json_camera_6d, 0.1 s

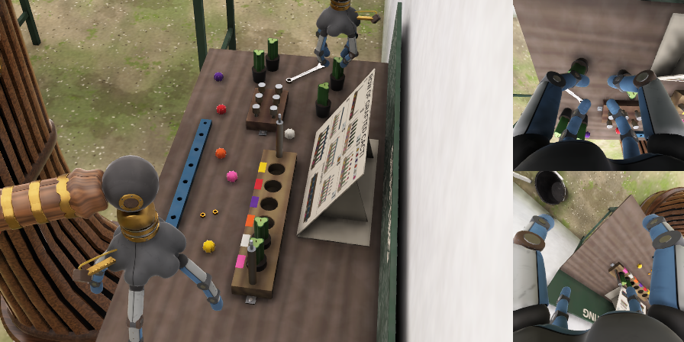R -178 217 1129, 2 71 71, 17 -70 69, 195, tips 0 -110 179, 109 0 179, 0 109 179, -109 0 179. L 247 -357 2001, 1 71 70, 62 55 -56, 54, tips 0 37 179, 37 0 179, 0 -36 179, -37 0 179. Base. Camera 1328, -2 -71 -71
{"right": {"position": [-0.178, 0.217, 1.129], "rotation": [-0.985, -0.108, 0.132, 0.170, -0.700, 0.694], "gripper": 0.195, "thumb": [0.000, -0.110, 0.179], "index": [0.109, 0.000, 0.179], "middle": [0.000, 0.109, 0.179], "ring": [-0.109, 0.000, 0.179]}, "left": {"position": [0.247, -0.357, 2.001], "rotation": [0.784, -0.441, 0.436, 0.620, 0.549, -0.561], "gripper": 0.054, "thumb": [0.000, 0.037, 0.179], "index": [0.037, 0.000, 0.179], "middle": [0.000, -0.036, 0.179], "ring": [-0.037, 0.000, 0.179]}, "base": [0.000, 0.000, 0.000]}

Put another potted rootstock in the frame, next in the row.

{"right": {"position": [-0.178, 0.218, 1.129], "rotation": [-0.985, -0.108, 0.132, 0.169, -0.700, 0.694], "gripper": 0.195, "thumb": [0.000, -0.110, 0.179], "index": [0.109, 0.000, 0.179], "middle": [0.000, 0.109, 0.179], "ring": [-0.109, 0.000, 0.179]}, "left": {"position": [0.262, -0.380, 2.036], "rotation": [0.784, -0.447, 0.430, 0.620, 0.549, -0.561], "gripper": 0.054, "thumb": [0.000, 0.037, 0.178], "index": [0.037, 0.000, 0.179], "middle": [0.000, -0.037, 0.179], "ring": [-0.037, 0.000, 0.178]}, "base": [0.000, 0.000, 0.000]}
